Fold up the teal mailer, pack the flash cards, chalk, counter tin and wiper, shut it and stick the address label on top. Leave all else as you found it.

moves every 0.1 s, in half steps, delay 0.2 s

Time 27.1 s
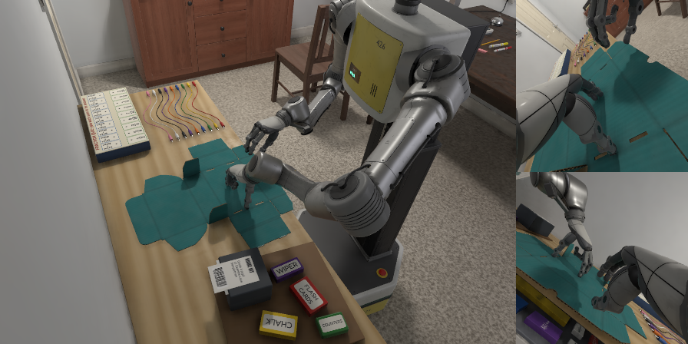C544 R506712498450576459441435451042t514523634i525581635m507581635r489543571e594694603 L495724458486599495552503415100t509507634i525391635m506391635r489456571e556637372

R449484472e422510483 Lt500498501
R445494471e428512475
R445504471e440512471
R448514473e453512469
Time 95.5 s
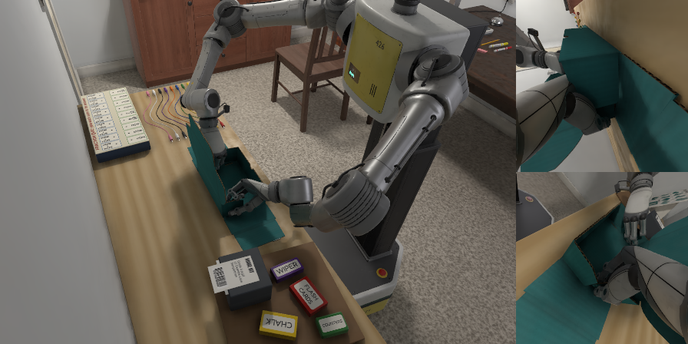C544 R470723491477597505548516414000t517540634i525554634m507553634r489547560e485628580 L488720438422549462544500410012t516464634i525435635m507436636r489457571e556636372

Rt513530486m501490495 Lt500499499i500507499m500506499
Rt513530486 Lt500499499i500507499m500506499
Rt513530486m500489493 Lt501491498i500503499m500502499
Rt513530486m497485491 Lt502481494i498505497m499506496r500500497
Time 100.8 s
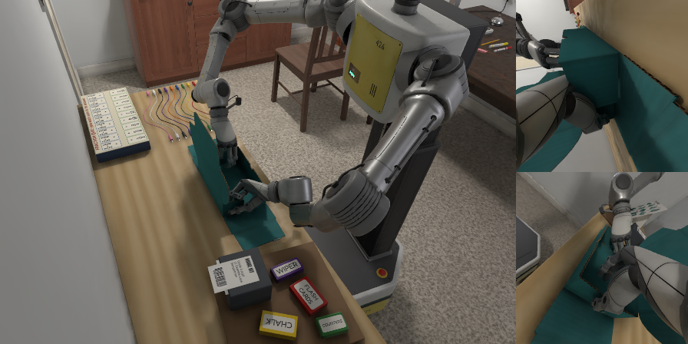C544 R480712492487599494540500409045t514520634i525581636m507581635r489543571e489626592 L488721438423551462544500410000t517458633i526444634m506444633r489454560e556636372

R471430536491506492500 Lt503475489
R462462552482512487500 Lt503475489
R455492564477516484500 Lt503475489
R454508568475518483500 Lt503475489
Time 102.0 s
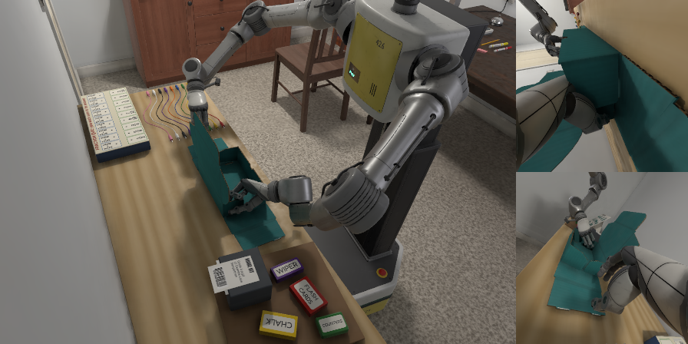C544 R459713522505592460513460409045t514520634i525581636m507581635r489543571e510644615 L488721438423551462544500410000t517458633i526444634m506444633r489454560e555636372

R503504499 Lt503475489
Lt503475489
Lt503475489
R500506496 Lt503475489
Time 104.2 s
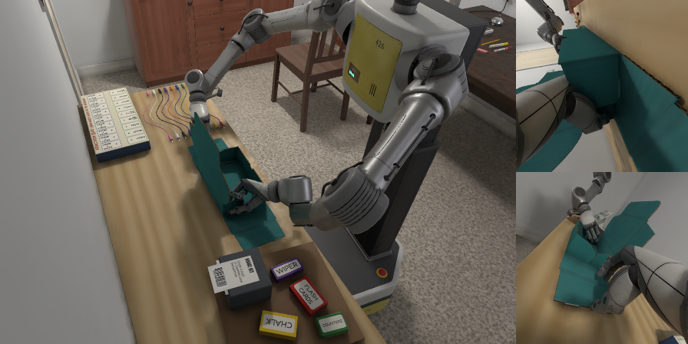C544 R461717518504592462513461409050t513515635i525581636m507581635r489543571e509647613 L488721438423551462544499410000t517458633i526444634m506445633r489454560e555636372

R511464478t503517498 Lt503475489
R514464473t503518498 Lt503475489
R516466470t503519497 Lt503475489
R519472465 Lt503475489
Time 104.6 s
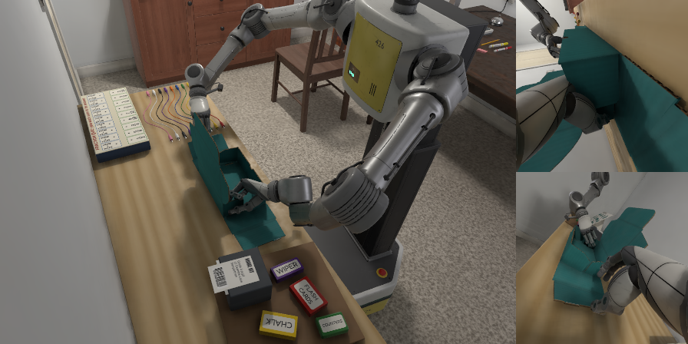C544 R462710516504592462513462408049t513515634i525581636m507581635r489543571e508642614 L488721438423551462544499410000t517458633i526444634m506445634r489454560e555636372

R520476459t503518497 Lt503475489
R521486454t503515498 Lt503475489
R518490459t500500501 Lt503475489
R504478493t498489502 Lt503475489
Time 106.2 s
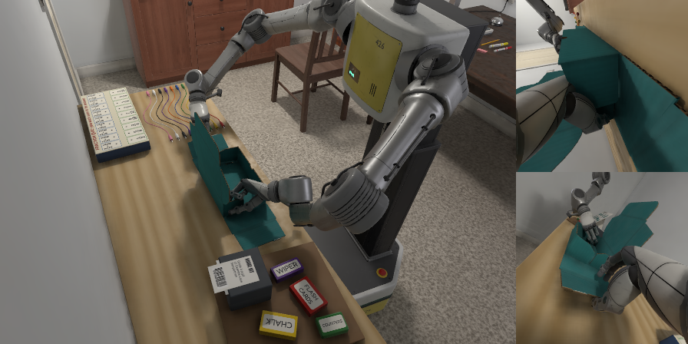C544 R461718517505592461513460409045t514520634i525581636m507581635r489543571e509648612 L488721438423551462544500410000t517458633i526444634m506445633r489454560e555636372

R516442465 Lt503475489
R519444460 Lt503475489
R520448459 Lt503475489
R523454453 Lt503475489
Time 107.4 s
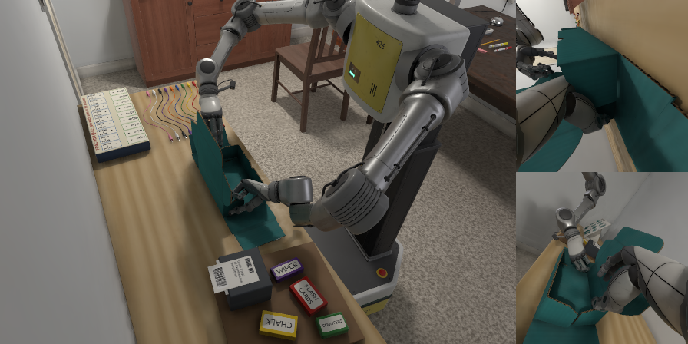C544 R477693486505592461513461409042t514523634i525581636m507581635r489543571e498634605 L488721438422550462544500410000t517458633i526444634m506446633r489454560e555636372

R521532457 Lt503474489
R514542473t500498500 Lt503475489
R507546485 Lt503475489
R503532495 Lt503475489
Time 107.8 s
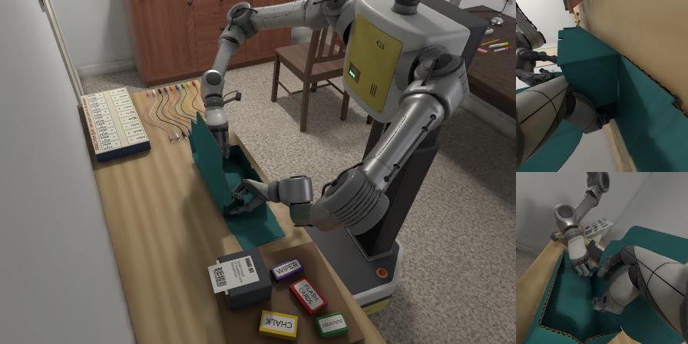C544 R481700477505592461513461409044t514521634i525581636m507581635r489543571e495639598 L488721438423550462544499410000t517458633i526444634m506445633r489454560e555636372

R504514498 Lt503474489
Lt503474489
Lt503475489
R499496502 Lt503475489
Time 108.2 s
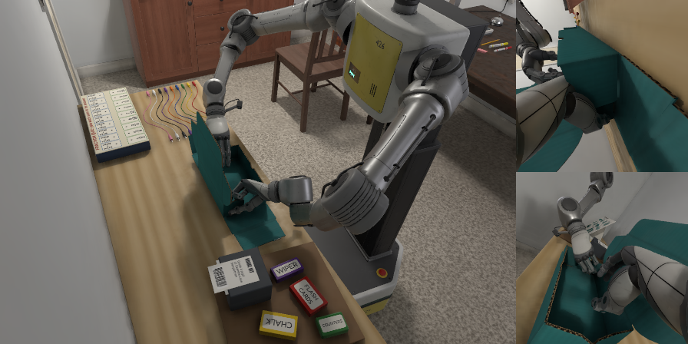C544 R481704477505592461513461409045t514520634i525581636m507581635r489543571e496643597 L488721438423550462544499410000t517458633i526444634m506445633r489454560e555636372

R490472520 Lt503475489
R479442543 Lt503475489
R469444567 Lt503475489
R461470584 Lt503475489
R459490592 Lt503475489
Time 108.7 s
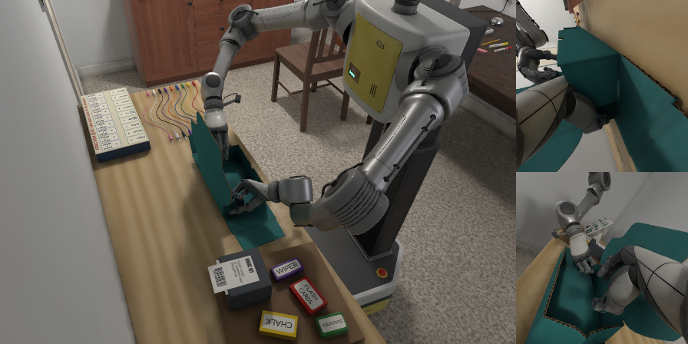C544 R478696483505592461513461409045t514520634i525581636m507581635r489543571e498636604 L488721438423550462544499410000t517458633i526444634m506445633r489454560e555636372

R456498595 Lt503474489
R455502594 Lt503474489
R456506592 Lt503475489
R464526574 Lt503475489
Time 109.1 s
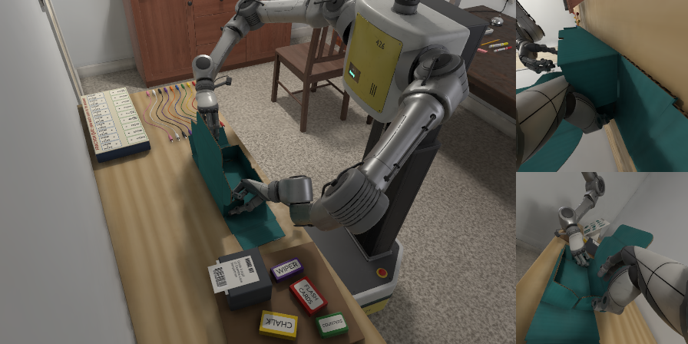C544 R470694500505592461513460409045t514520634i525581636m507581635r489543571e503634612 L488721438423550462544499410000t517458633i526444634m506445633r489454560e555636372

R476552551 Lt503475489
R492566516 Lt503474489
R504562489 Lt503474489
R514536469 Lt503474489
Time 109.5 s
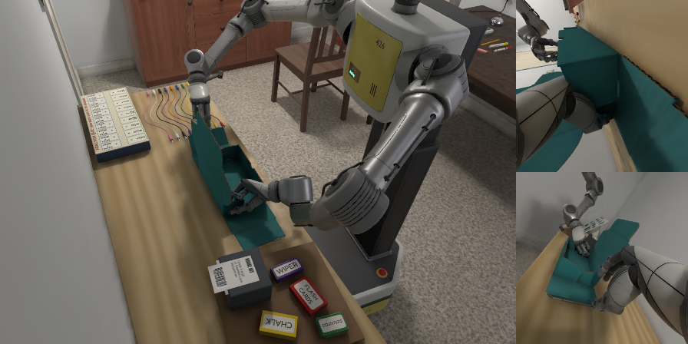C544 R462701517505592460513460409045t514520634i525581636m507581635r489543571e508638616 L488721438423550462544499410000t517458633i526444634m506445633r489454560e555636372

R518506462 Lt503475489
R519484460 Lt503475489
R518472462 Lt503475489
R517470464 Lt503474489
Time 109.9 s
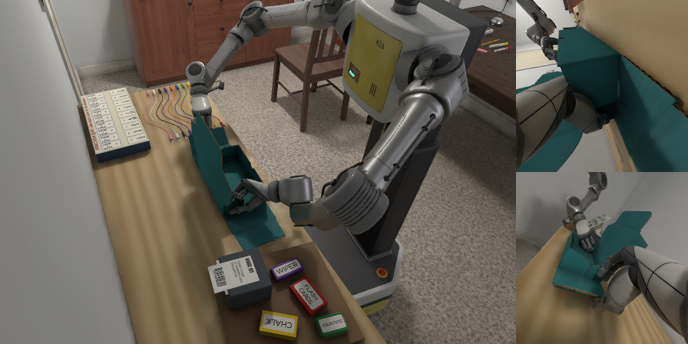C544 R465707511505592461513461409045t514520634i525581636m507581635r489543571e507641613 L488721438423550462544499410000t517458633i526444634m506445633r489454560e555636372

R518472462 Lt503474489
R519474460t500502500 Lt503474489
R520478459 Lt503474489
R521482457t501503500 Lt503474489
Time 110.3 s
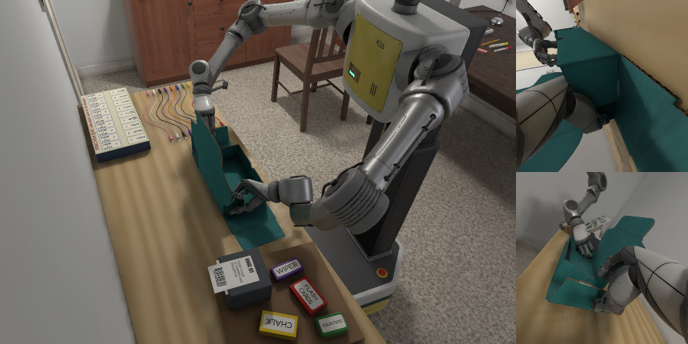C544 R468701504505592461512461409047t513518634i525581636m507581635r489543571e504638612 L488721438422550462544499410000t517458633i526444634m506446633r489454560e555636372

R522486455t501504500 Lt503474489
R522490455t501506500 Lt503474489
R522496455 Lt503474489
R521500454t501505500 Lt503474489
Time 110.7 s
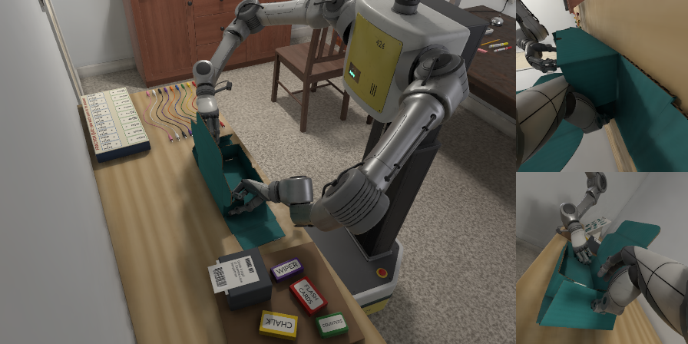C544 R473698495505592461513461409047t513518634i525581636m507581635r489543571e501636608 L488721438422550462544500410000t517458633i526444634m506446633r489454560e555636372

R521504454t500501500 Lt503474489
R521508457t500498500 Lt503474489
R520514459 Lt503474489
R517522464 Lt503474489
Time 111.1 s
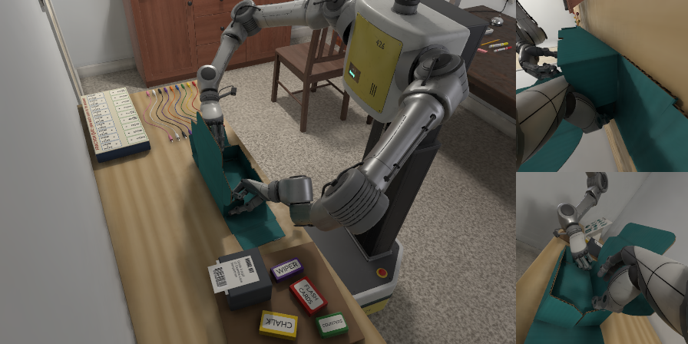C544 R477698485505592461513461409042t514523634i525581636m507581635r489543571e498638602 L488721438423550462544499410000t517458633i526444634m506445633r489454560e555636372

R513528471t500499500 Lt503474489
R510522483 Lt503474489
Lt503474489
Lt503474489
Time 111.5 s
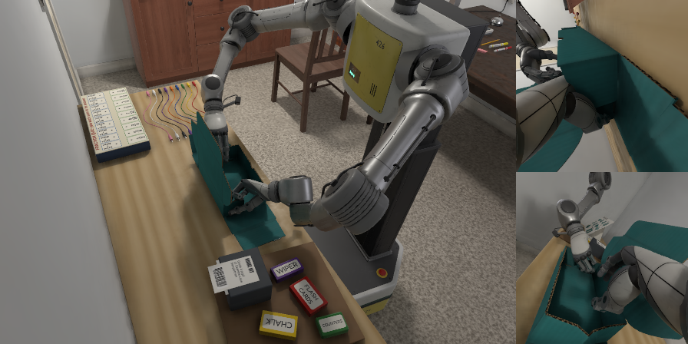C544 R480703479505592461513461409044t514521634i525581636m507581635r489543571e496641598 L488721438423550462544499410000t517458633i526444634m506445633r489454560e555636372

Lt503474489
R500498500t500499500m500501500 Lt503474489
R501468503503504499500t499496500i500503500m500504500 Lt503474489
R502434508505508499500 Lt503474489
R505436519513516498500 Lt503474489
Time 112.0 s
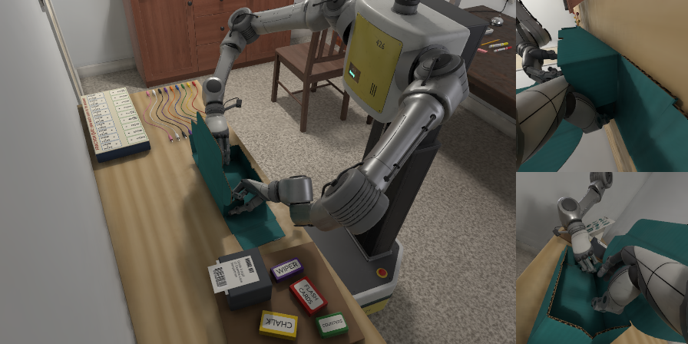C544 R481703478505592461512461409045t514520634i525581636m507581635r489543571e496639598 L488721438423550462544499410000t517458633i526444634m506445633r489454560e555636372

R507464527519524495500t500499500 Lt503474489
R507484530520528494500 Lt503474489
R505494531520530494500 Lt503474489
R506496532522528495500 Lt503474489
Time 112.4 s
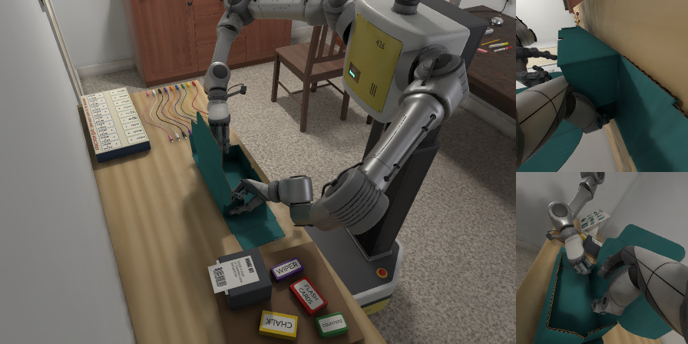C544 R481693483502595470498470405051t513517634i525584636m507585635r489543571e491616599 L488721438423550462544499410000t517458633i526444634m506445633r489454560e555636372

R506496532522528495500 Lt503474489
R505496534522528495500e483370420 Lt503474489
R504496533524528496500e489380414 Lt503474489
R504496533524528496500e496400418 Lt503474489
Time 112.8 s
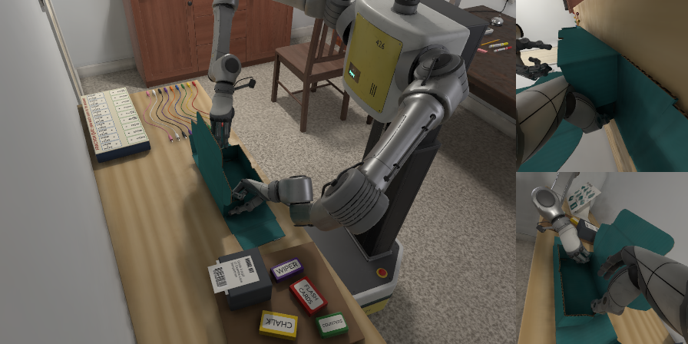C544 R483692491501599484476485404052t513517634i525584636m507585635r489543571e487589588 L488721438423550462544499410000t517458633i526444634m506445633r489454560e555636372

R503498534523530497500e502436447 Lt503474489
R504498533523530497500e504468481 Lt503474489
R504502535524528496500e504484493 Lt503474489
R506504536524528496500e502486492 Lt503474489
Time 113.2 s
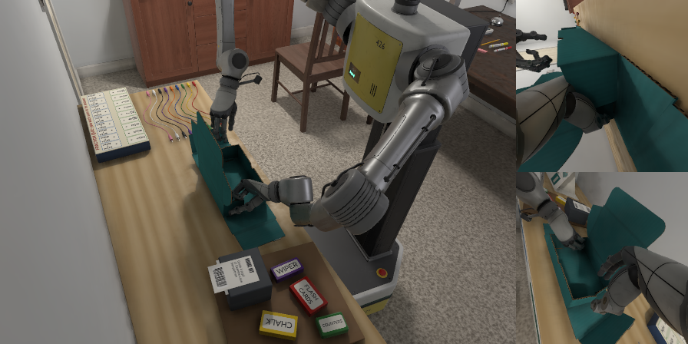C544 R483691499502600498455500411052t513517634i525584636m507585635r489543571e488575579 L489721438423550462544499410000t517458633i526444634m506445633r489454560e555636372

R505504534524528496500e500486484 Lt503474489
R505514531524526496500e494494475 Lt503474489
R506530529521526496500e488510474 Lt503474489
R506546518514518497500e482544487 Lt503474489
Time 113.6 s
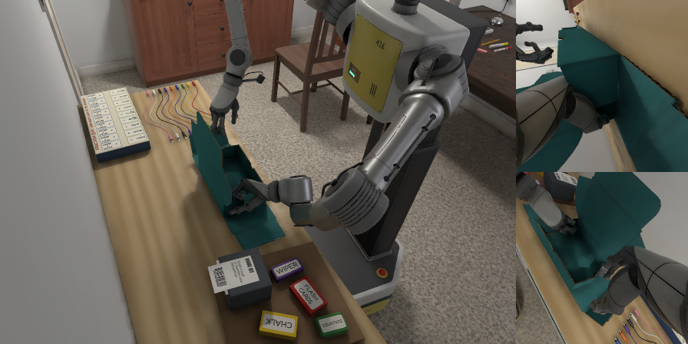C544 R483692507507599511439513422052t513517634i525584636m507585635r489543571e488572579 L488721438423550462544499410000t517458633i526444634m506445633r489454560e555636372

R506560506508506498500e479574508 Lt503474489
R503560495503504499500e480584509 Lt503474489
R499552486500506500500e484576504 Lt503474489
R503532472499512502500e486564492 Lt503474489
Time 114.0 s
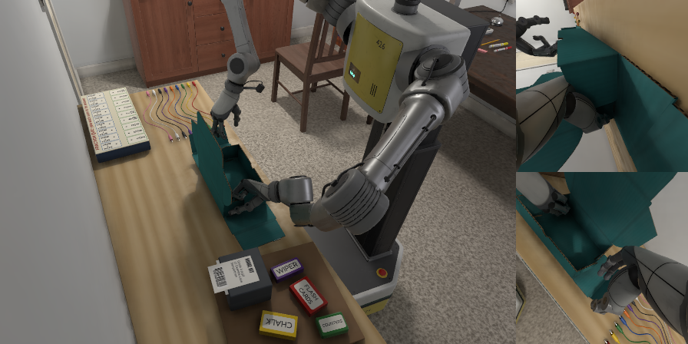C544 R484700512511597521430523433052t513517634i525584636m507585635r489543571e485580577 L489721438423550462544499410000t517458633i526444634m506445633r489454560e555636372

R507514457499518502500e486548485 Lt503474489
R512502453499520502500e488544477 Lt503474489
R518500455498520503500 Lt503474489
R525502459498518503500 Lt503474489
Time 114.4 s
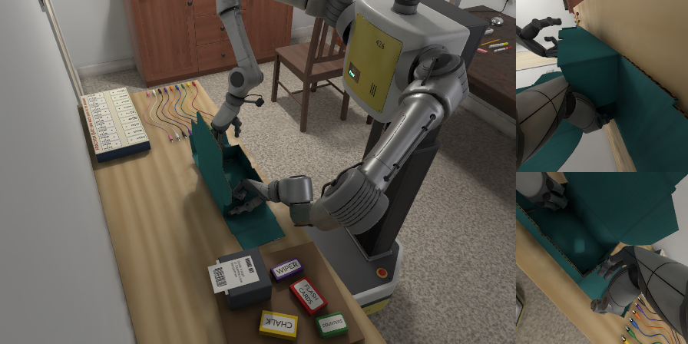C544 R485708506513597520424523439052t513517634i525584636m507585635r489543571e482594576 L488721438423551462544499410000t517458633i526444634m506445633r489454560e555636372

R529504464499514502500 Lt503474489
R522502476500508500500i500501500 Lt503474489
R511500490 Lt503474489
Lt503474489
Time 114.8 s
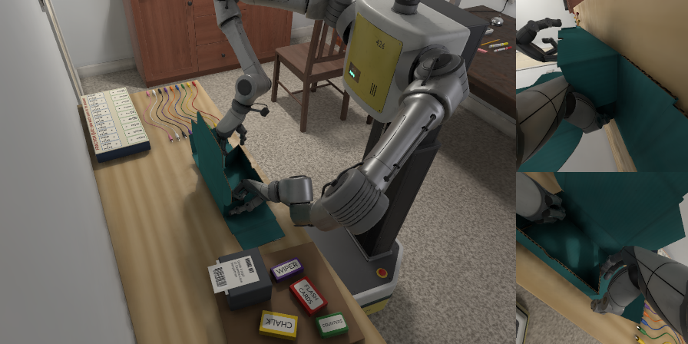C544 R489709497514598517416521450052t513517634i525584636m507585635r489543571e480600569 L488721438423550462544499410000t517458633i526444634m506445633r489454560e555636372

Lt503474489
Ri501500500 Lt503474489
Rt500502500m500499500 Lt503474489
R502500497499502502500t501505500m500496500 Lt503474489
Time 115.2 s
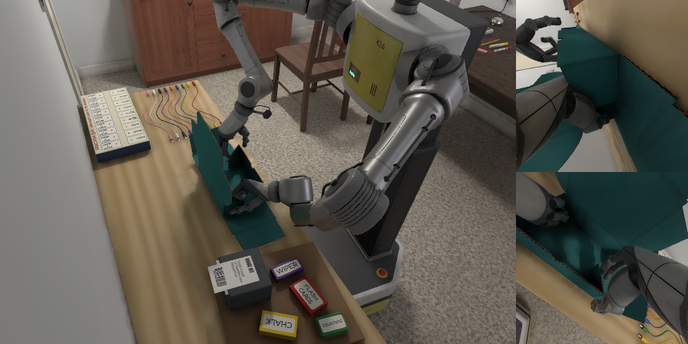C544 R491709496515597517415521451052t513517634i525585636m507585635r489543571e480601567 L488721438423550462544499410000t517458633i526444634m506445633r489454560e555636372

R506502494497502505500t501505500m500495500 Lt503474489
R509504494496502507500t501505500m500495500 Lt503474489
R510504495497502505500t501504500m500495500 Lt503474489
R510504495497504505500t501504500m500495500 Lt503474489
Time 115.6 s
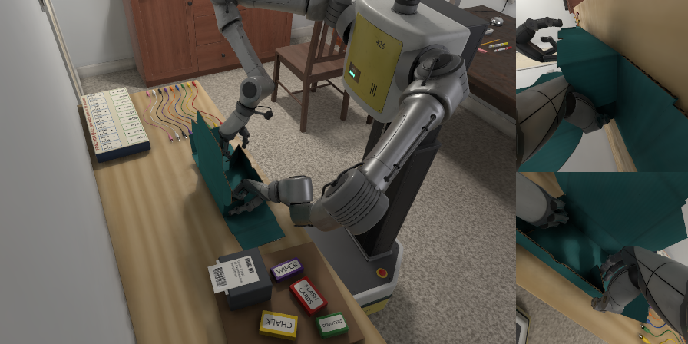C544 R491709495513598515414518452045t514521634i526585636m507581635r489543571e479602567 L489721438423550462544499410000t517458633i526444634m506445633r489454560e555636372

R510504492496504507500t501504500m500495500 Lt503474489
R510504492497502505500t501504500m500495500 Lt503474489
R509504494497502505500t501504500m500495500 Lt503474489
R510504495496502507500t501504500m500495500 Lt503474489
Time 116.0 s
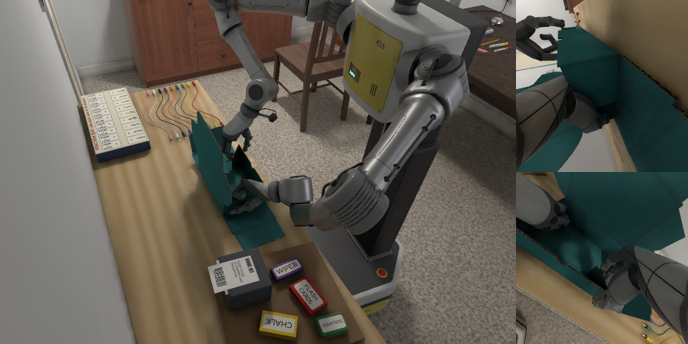C544 R493710494508599512413513453037t515527634i526585636m507574635r489543571e479607566 L489721438423550462544499410000t517458633i526444634m506445633r489454560e555636372

R510504495496502507500t501504500m500495500 Lt503474489
R510504495497504505500t501504500m500495500 Lt503474489
R510502492497504505500i499500500m500501500e498512487 Lt503474489
R510504492497502505500t501503500e500514481 Lt503474489
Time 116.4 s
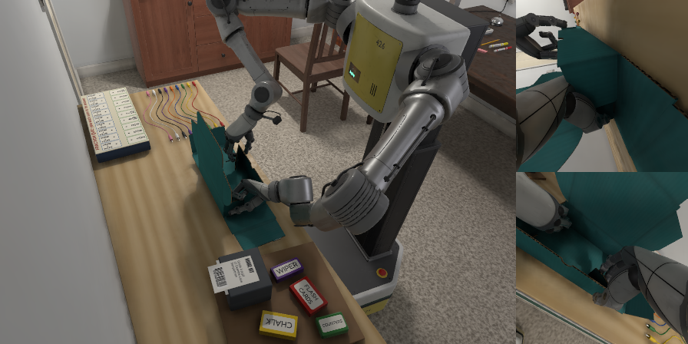C544 R495711493504599509411508455030t515531634i526585636m507569635r489543571e479610565 L489721438423550462544499410000t517458633i526444634m506445633r489454560e555636372

R509504494499502506500t501503500 Lt503474489
R507502497t501503500 Lt503474489
R504500498499500502500t500503500 Lt503474489
R503500499t500503500 Lt503474489
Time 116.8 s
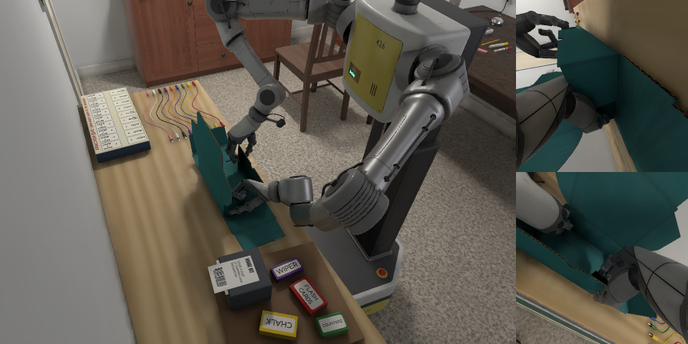C544 R496711491501600508410504457027t516535634i525585636m507571635r489543571e479613562 L489721438423550462544499410000t517458633i526444634m506445633r489454560e555636372

Rt500503500 Lt503474489
R500500500t500503500 Lt503474489
Rt500503500 Lt503474489
R500500500t500503500 Lt503475489
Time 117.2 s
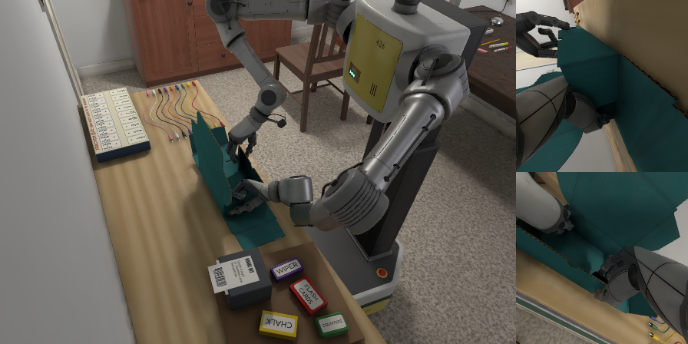C544 R496711491500600507410503456023t517539634i525585636m507571636r489543571e479614562 L489721438423550462544499410000t517458633i526444634m506445633r489454560e555636372

R500500500t500503500 Lt503475489
Rt501503500 Lt503474489
R500500500t500505498i500496500m500496499 Lt503474489
Rt501511495i500493499m499493497r500500497 Lt503474489
Rt501512495m499493497 Lt503475489
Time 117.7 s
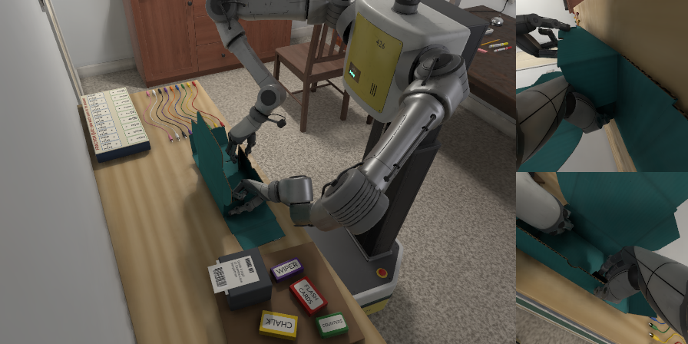C544 R496711491500600507410503456021t517541635i525585636m507571636r489543571e479614563 L489721438423550462544499410000t517458633i526444634m506445633r489454560e555636372

Rt501513495i500494499m500493498r500500497 Lt503475489
Rt501515494i500495499r500500497 Lt503474489
R496502500t501518493i499495499m500494498r500500497 Lt503474489
R496506500497500498500t501520492i499496499m499494498r500500497 Lt503474489
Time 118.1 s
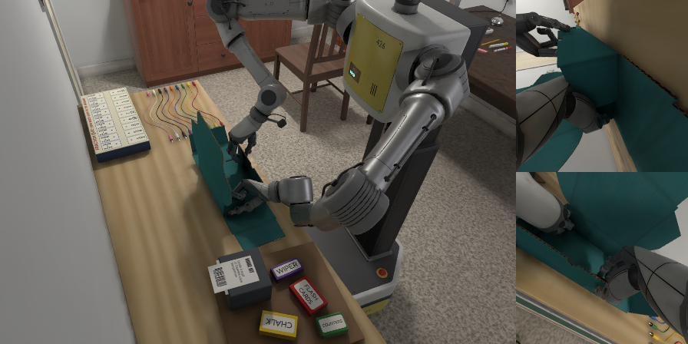C544 R497711492500600507410504456010t518544633i525577634m507565634r489543568e479614563 L489721438423550462544500410000t517458633i526444634m506445633r489454560e555636372

R493510500496500495500t501521491i499496500m499493497r500501497 Lt503474489
R493510500496502495500t501522489i500496499m499491496r500501497 Lt503474489
R496510500496502495500t502524489i500495499m500489495r500501497 Lt503474489
R496510500496500495500t501524489r500501498 Lt503475489
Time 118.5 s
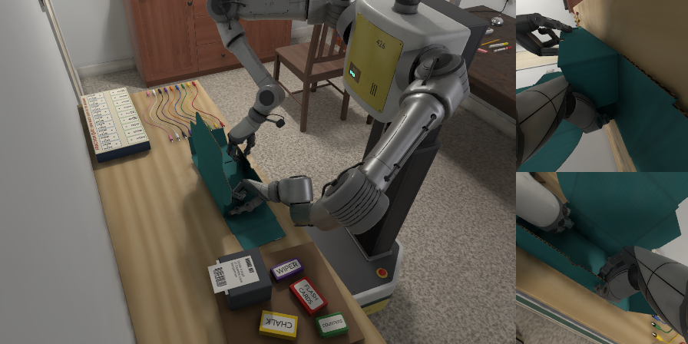C544 R496713492503600505410505456005t518547632i524570634m506565634r489544563e479615565 L488721438423550461545499410000t517458633i526444634m506445633r489454560e555636372

R494508499t501523489m500488495r500501498 Lt503475489
Rt501523489r500501499 Lt503475489
Rt501523489r500502499 Lt503475489
Rt501523489 Lt503475489
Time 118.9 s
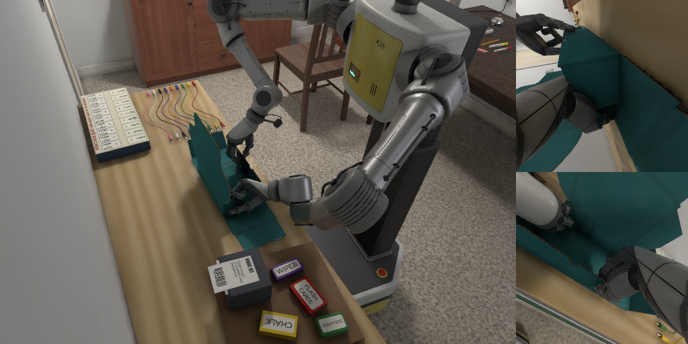C544 R496715492506600503410507456004t518547633i524569633m507565634r489546561e480616567 L488721438423551461545499411000t517458633i526444634m506445633r489454560e555636372

Rt501522490m499489496 Lt503475489
Rt500511496i500499500m499494498r500499500 Lt503475489
R499498497t500499500i500501500m500499500 Lt503475489
R499496497m500501500 Lt503475489
R499494497i500501500 Lt503475489
R501478498t500501499i500501500m500501499 Lt503475489
R501452498t500500499i500502500m500502499e498460503 Lt503475489
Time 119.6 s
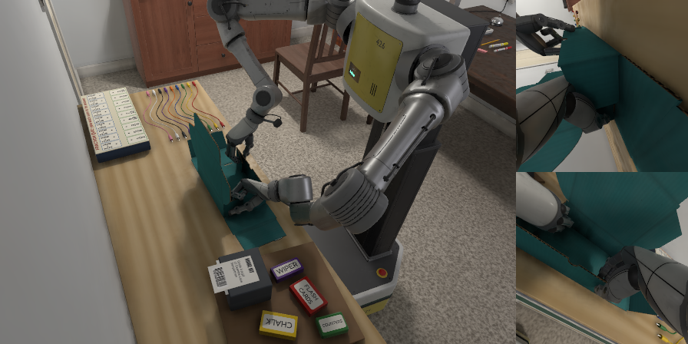C544 R495714492506600503410506456008t518544633i524570633m507566634r489546560e480615567 L488721438423551461545499411000t517458633i526444634m506445633r489454560e555636372

R498438499500498500500t499495500i500506501m500506500r500500501e499442506 Lt503475489
R496436500500492500500t497484501i501512502m500510501r500499505e501436514 Lt503475489
R489450498499480502500t496476500i501518501m500512501r500499506 Lt503475489
R484472500501470503500t497480500i501516501m500512501r500499506 Lt503475489
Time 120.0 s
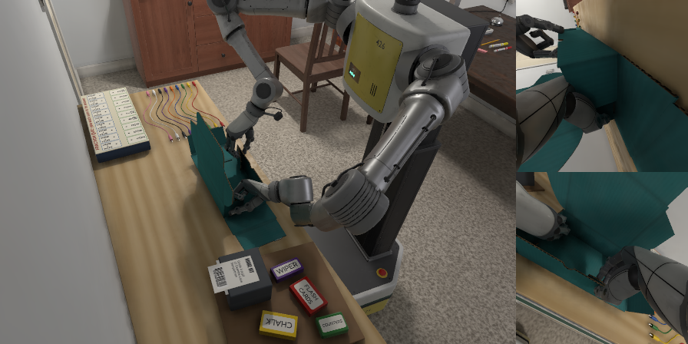C544 R495706492505600503411506456013t517542633i525573634m507569634r489546560e480608568 L489721438423550461545500410000t517458633i526443634m506446633r489454560e555636372

R481490500501464503500t498486500i500513500m500511500r500499506 Lt503475489
R479496499500462504500t499492500i500509500m499509500 Lt503475489
R478498501500462504500i500504500m499504500r500499503e509480524 Lt503475489
R479498499498462503500e508478521 Lt503475489
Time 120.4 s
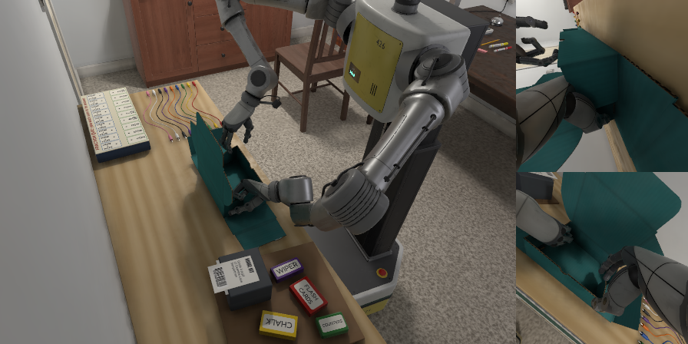C544 R492699492503600504421505439054t513518633i526593635m507585635r489544568e481600574 L489721438423551461545499410000t517458633i526443634m506446633r489454560e555636372

R479498499498462503500i500498500 Lt503475489
R481500500498462503500 Lt503475489
R481500500499464502500i500497500 Lt503475489
R478500501501464503500i500497500 Lt503475489
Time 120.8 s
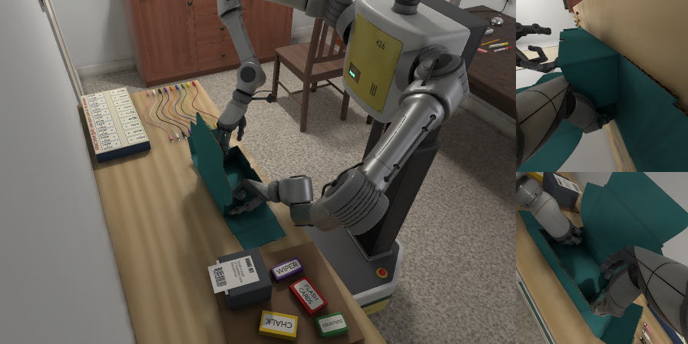C544 R487699492498600504444502417062t513514633i526596635m506589635r489543571e483595580 L489721438423550461545499410000t517458633i526443634m506446633r489454560e555636372

R479498499500462504500i500497500 Lt503475489
R479498499498462503500i500497500 Lt503475489
R479500499498464503500 Lt503475489
R479500499498464503500i500497500 Lt503475489
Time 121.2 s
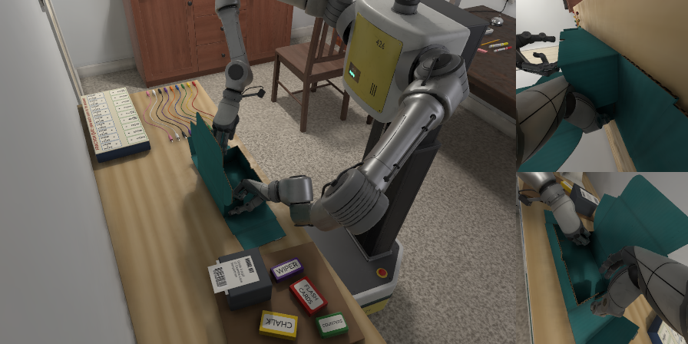C544 R483699492494600503466501406061t513514633i526593635m506589635r489543571e484593582 L489721438423551461545499410000t517458633i526443634m506446633r489454560e555636372

R481498500500462504500 Lt503475489
R481498500500462504500 Lt503475489
R479500499501464503500 Lt503475489
R479502499501464503500 Lt503475489
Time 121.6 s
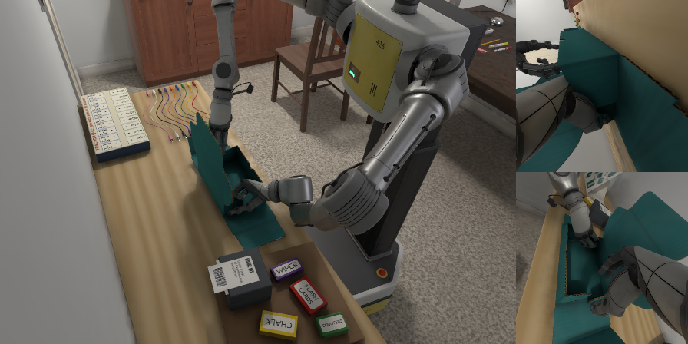C544 R478698492490600500498499400059t513514633i526589635m506589635r489543571e484592582 L489721438423551461545499410000t517458633i526443634m506445633r489454560e555636372

R479504499500464504500 Lt503475489
R479508499498464503500 Lt503475489
R480524498499466502500 Lt503475489
R485548498501472503500 Lt503475489
